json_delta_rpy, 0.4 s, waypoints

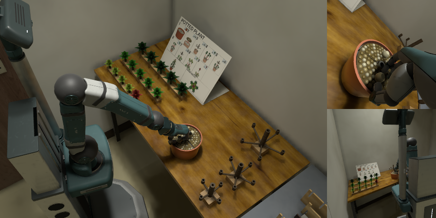R 464 -15 846, 0 -10 -100, 100 7 0, 16, tips 17 25 107, 17 68 108, 7 43 74. Base. Camera 180 -699 1976, 19 61 -77, 96 -30 0

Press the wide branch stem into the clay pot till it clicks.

{"arm": {"position": {"x": 0.6, "y": -0.1, "z": 94.7}, "rotation": {"roll": -0.1, "pitch": 0.0, "yaw": -0.1}, "thumb": {"thumb_x": 0.2, "thumb_y": 0.2, "thumb_z": -0.6}, "index": {"index_x": -0.1, "index_y": -0.2, "index_z": -0.1}, "middle": {"middle_x": 0.0, "middle_y": 0.8, "middle_z": -0.4}}}
